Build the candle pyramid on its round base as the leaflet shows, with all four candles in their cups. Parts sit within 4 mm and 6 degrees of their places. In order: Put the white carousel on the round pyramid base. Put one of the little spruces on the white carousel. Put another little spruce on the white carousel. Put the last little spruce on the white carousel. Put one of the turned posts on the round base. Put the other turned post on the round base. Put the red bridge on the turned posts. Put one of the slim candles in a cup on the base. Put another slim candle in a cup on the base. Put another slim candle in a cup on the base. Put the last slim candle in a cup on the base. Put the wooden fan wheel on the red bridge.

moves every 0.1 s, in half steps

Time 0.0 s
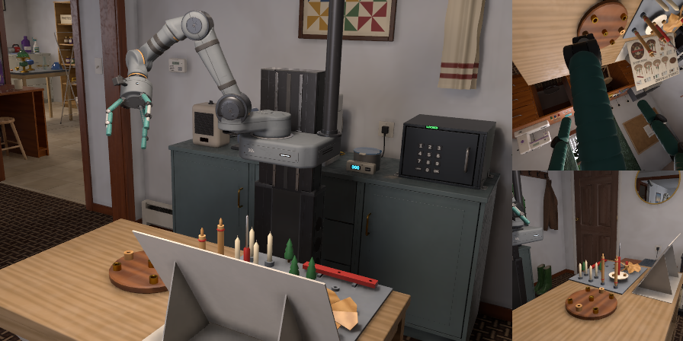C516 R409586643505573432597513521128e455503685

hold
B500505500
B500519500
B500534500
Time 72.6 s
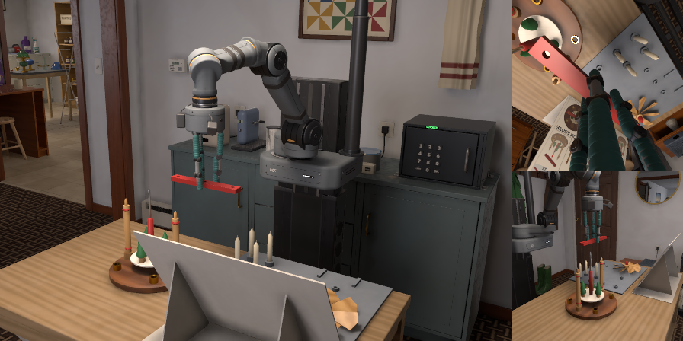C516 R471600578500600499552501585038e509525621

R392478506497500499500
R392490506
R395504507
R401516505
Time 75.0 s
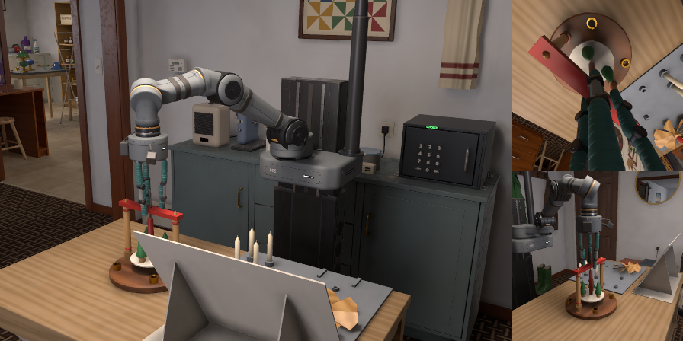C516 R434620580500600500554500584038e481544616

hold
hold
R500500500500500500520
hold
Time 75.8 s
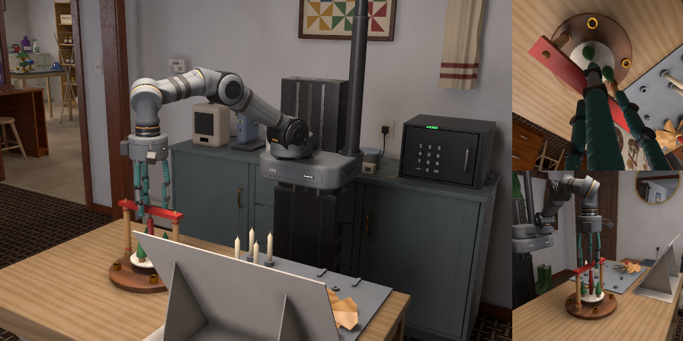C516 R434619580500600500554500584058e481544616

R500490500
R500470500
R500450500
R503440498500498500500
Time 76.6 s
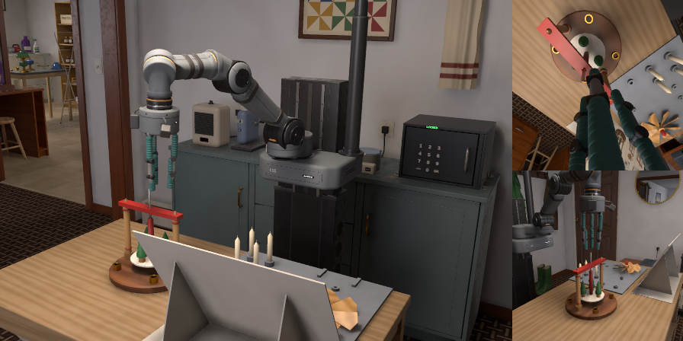C516 R440601578496600502547500588041e487536616

R571500490510474517500
R573512494510474517500
R568514497510474517500
R557516499509476515500
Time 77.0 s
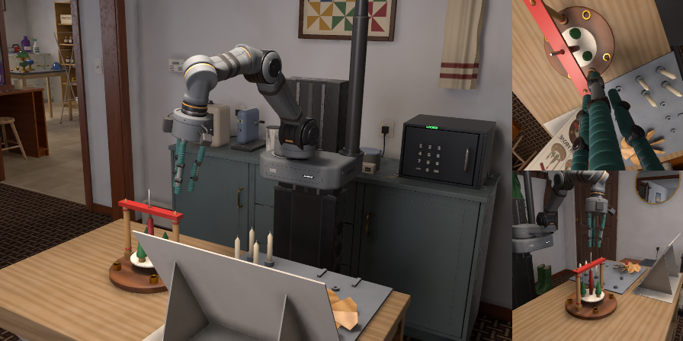C516 R457603576480598508527498596032e507529616

R550518498511478514500
R551522500511480514500
R557526499509478515500
R564528499509474515500e575496505
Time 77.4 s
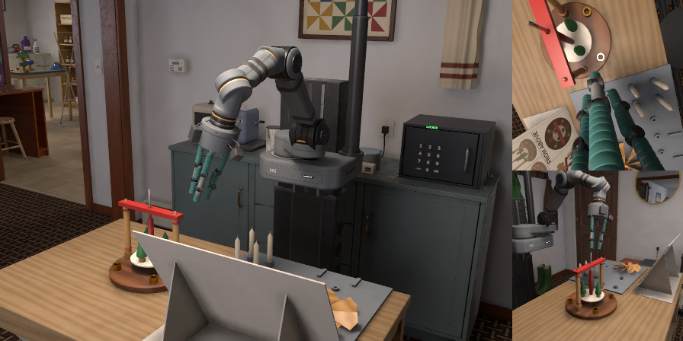C516 R468608576468594510511493599032e522526617

R567530500510472517500
R567530500511474519500
R566530498511474519500
R566530498512472516500
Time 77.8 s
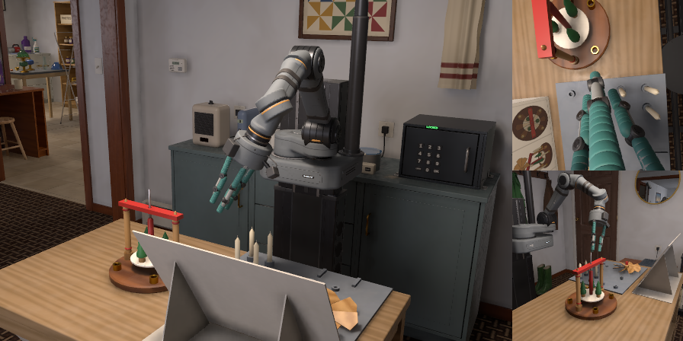C516 R481614576455589509495487599032e538526618

R567530500512472516500
R567530500510474517500
R567532500510474517500
R567532500511472519500
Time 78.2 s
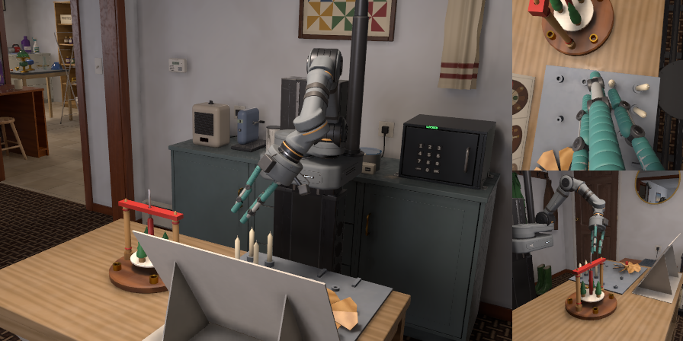C516 R497622575441580505475476594032e551527618

R569532499510474517500
R572534499509476515500
R566534498508482509500
R551530500505490504500
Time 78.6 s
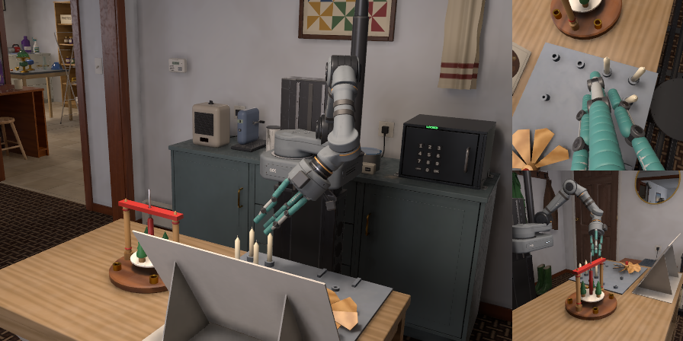C516 R511629575433574500463467587032e563532617

R531520501
R513510499500500500500
R504502500500500500500
R500500500
hold
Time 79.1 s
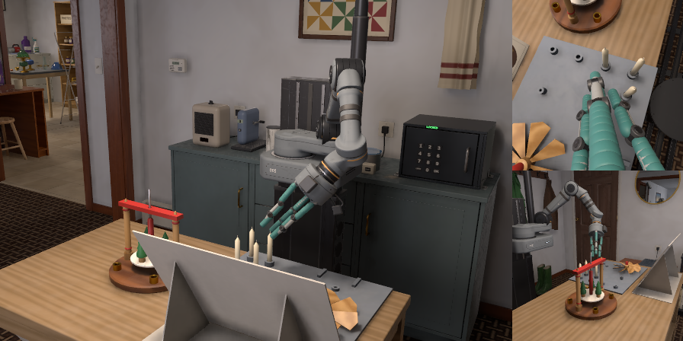C516 R514631575432573500463466587032e566534616

R492508498
R477522497
R466536497
R460540498
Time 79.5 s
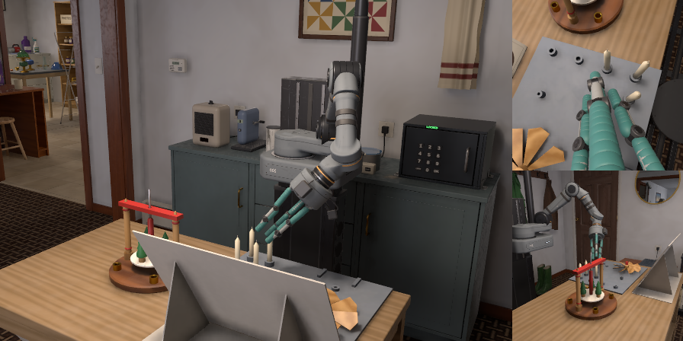C516 R511634574432573500463466587032e564536613

R462538499
R471532498
R481522500
hold
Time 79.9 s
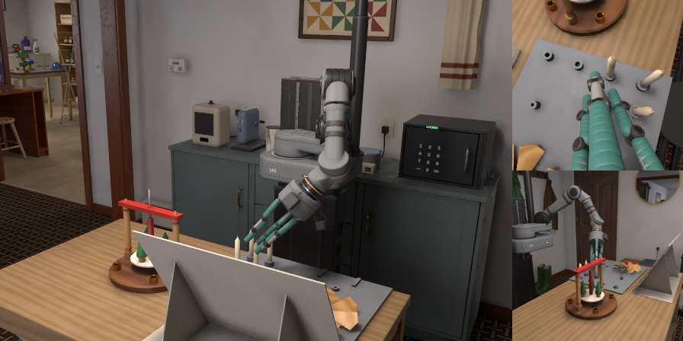C516 R503642574432573500463466587032e559541609

R498502501
hold
R500500500500500500475
hold
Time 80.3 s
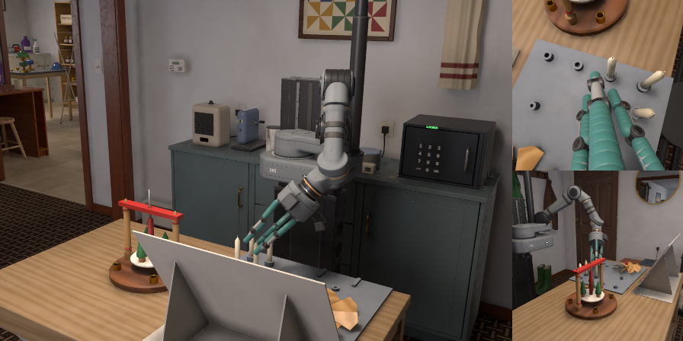C516 R503642574432573500463466587032e559541609

hold
hold
hold
hold
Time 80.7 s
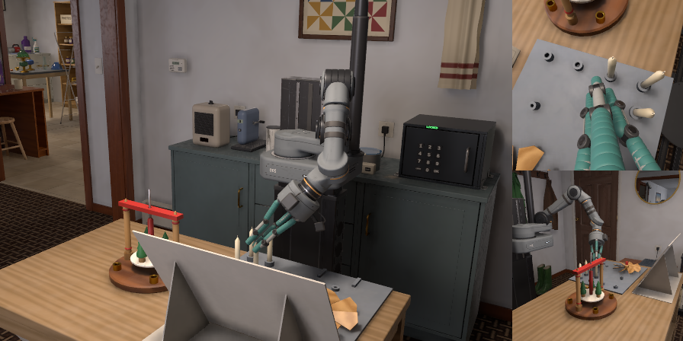C516 R503642574432573500463466587017e559541609

hold
hold
hold
hold
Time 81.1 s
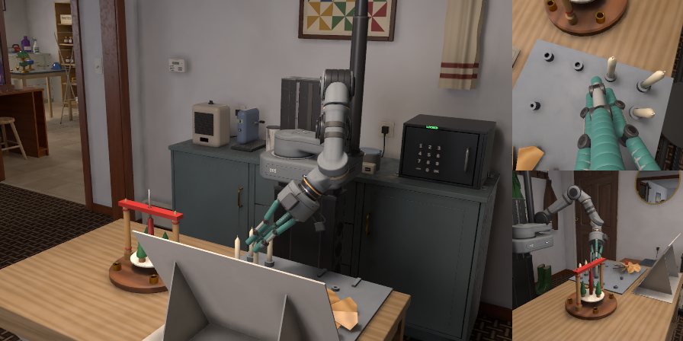C516 R503642574432573500463466587016e559541609

R500478500
R496454498
R481436491500502500500
R460430480500506500500
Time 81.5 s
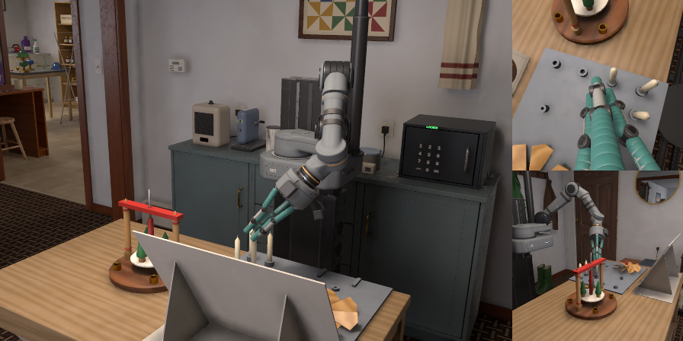C516 R501632573432574500464466587016e558535612

R437440465502510499500
R419456457500514500500
R408472455500514500500
R404482455500514500500
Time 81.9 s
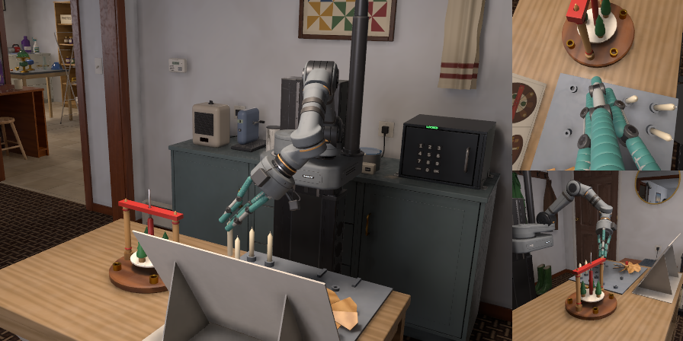C516 R483623564433574508473466590016e547535607

R402488456498512501500
R401494459498512501500
R400498461498512501500
R399502462498514501500
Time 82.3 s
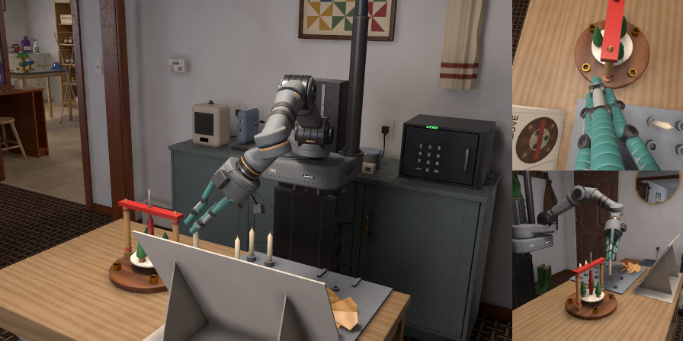C516 R462622556435574515483466592016e531544598

R397508468498514501500
R398514477498512501500
R409526496498510501500
R425536512498508501500
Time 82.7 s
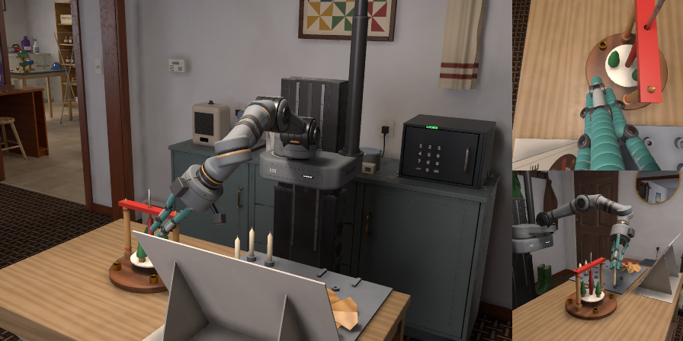C516 R442626553437575522492466594016e513557590

R453538519
R478532518
R493518511498500501500
hold
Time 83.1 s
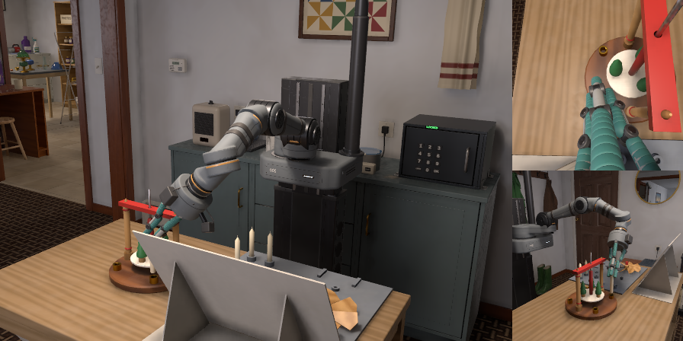C516 R437632556437574522493467594016e509560591

hold
hold
R503510501501500502500
R504518500
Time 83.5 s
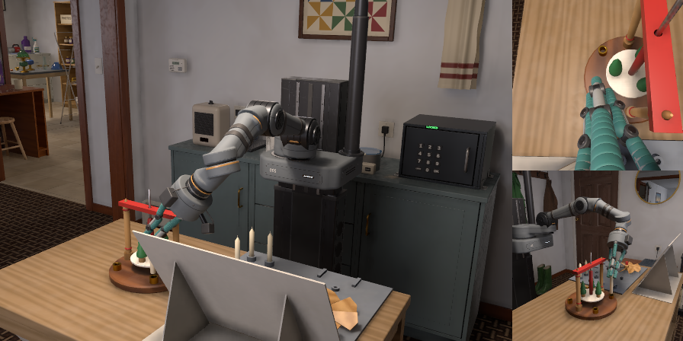C516 R437633557437574522493466594016e509561591

R504522500499500503500
R503522501
R500524500
R498522501
